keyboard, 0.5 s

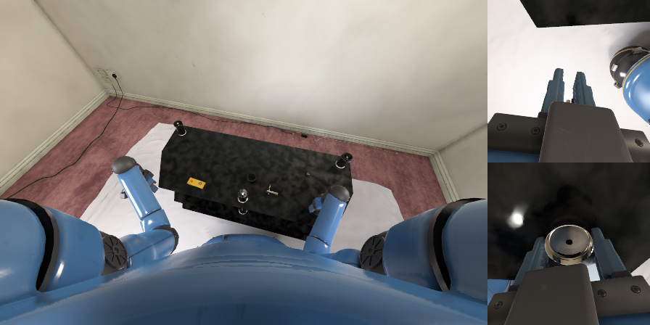R 389 863 238, 0 100 0, 100 0 1, 59. L -451 755 311, 0 100 0, 88 0 -47, 16. Base. Head 0 58. Camera 1318, 0 85 52, 100 0 0

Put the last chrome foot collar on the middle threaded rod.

R> a64 r39 w17 x10
